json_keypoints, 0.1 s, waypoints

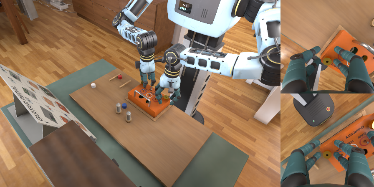R 345 -40 89, -7 5 -100, 57 82 0, 33, tips 19 -25 131, 19 25 131, -19 25 131, -19 -25 131. L 374 100 88, 7 5 -100, 59 -81 0, 33, tips 19 25 131, 19 -25 131, -19 -25 131, -19 25 131. Base. Camera 875 367 665, -54 -46 -71, -68 73 5
{"right": {"points": [353.8, -46.0, 208.4, 329.6, -62.1, 89.0, 360.2, -18.3, 88.8], "thumb": [18.6, -24.8, 131.2], "index": [18.6, 24.9, 130.9], "middle": [-18.6, 24.8, 131.1], "ring": [-18.6, -25.2, 131.1]}, "left": {"points": [365.5, 94.0, 207.7, 389.8, 78.9, 88.2, 358.4, 121.9, 88.2], "thumb": [18.7, 24.7, 131.4], "index": [18.6, -24.7, 131.3], "middle": [-18.6, -24.9, 131.2], "ring": [-18.6, 24.7, 130.6]}, "base": [0.0, 0.0, 0.000]}

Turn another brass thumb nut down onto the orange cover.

{"right": {"points": [352.6, -51.0, 210.0, 342.6, -78.5, 90.6, 341.1, -24.9, 90.4], "thumb": [18.6, -24.9, 131.1], "index": [18.6, 25.0, 130.9], "middle": [-18.6, 24.6, 130.4], "ring": [-18.6, -25.1, 131.2]}, "left": {"points": [360.4, 96.4, 209.3, 388.8, 98.4, 89.7, 338.1, 114.7, 89.8], "thumb": [18.7, 24.8, 131.4], "index": [18.6, -24.8, 131.2], "middle": [-18.6, -24.8, 131.3], "ring": [-18.6, 25.1, 130.7]}, "base": [-0.1, -0.2, 0.000]}
